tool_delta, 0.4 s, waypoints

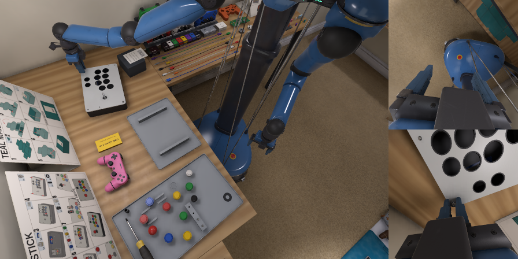R -519 887 814, 0 100 0, 10 0 -100, 15. L 427 1024 458, 0 100 0, -89 0 45, 94. Base. Camera 1734, 7 88 47, 100 -8 0

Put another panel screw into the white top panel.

R520529457500500485506 L500500500 B500500500
